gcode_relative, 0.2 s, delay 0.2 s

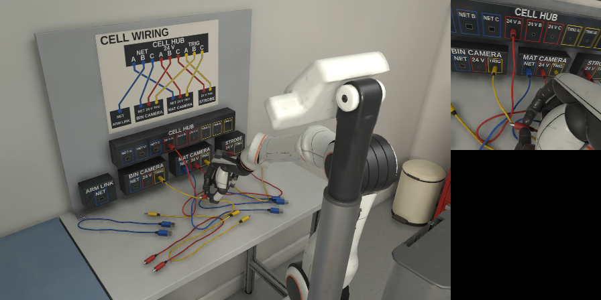R 534 -32 38, 16 39 -91, 93 -38 -1, 0, tips 25 52 154, 27 78 156, 9 63 90, -14 60 81, -31 59 73. Base. Camera -317 573 772, 69 -55 -47, -62 -79 1

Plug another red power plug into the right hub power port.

G91 G1 X8.0 Y-5.6 Z11.5 A0.2 B-0.1 C-6.4 S0.0
M100 (thumb) 0.6 1.6 -1.0
M100 (index) 0.4 -2.5 -2.0
M100 (little) -0.8 0.9 -0.6
